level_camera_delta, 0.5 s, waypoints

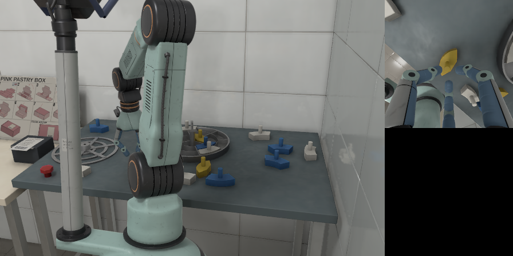R -205 513 1073, 0 100 1, 98 0 18, 31, tips 0 -24 146, 20 12 147, -20 12 146. Base. Camera 600, -1 37 93, 100 2 0

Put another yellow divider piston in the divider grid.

R498509498499500500501t500500500i500500500m500500500 B500500500
